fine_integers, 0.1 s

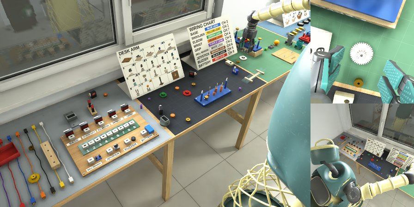R 929 -488 91, -1 0 -100, -98 -19 1, 69. Base. Camera -286 824 1017, 68 -32 -66, -43 -90 0
92945,-48805,9050,24214,-19952,-170,6882,0,0,0

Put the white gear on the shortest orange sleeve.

93110,-48819,6370,24437,-19743,96,6882,-1,-1,1
